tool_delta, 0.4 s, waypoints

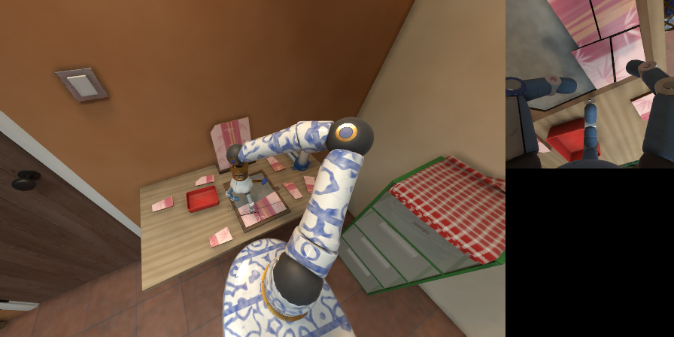R -37 636 397, 6 100 -7, -50 -3 -87, 61, tips 0 -26 131, 52 30 147, -24 15 133. Base. Camera 1498, 0 74 68, 100 0 0

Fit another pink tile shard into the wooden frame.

R455541488515471497499t500499500i500500500m500500500 B500500500
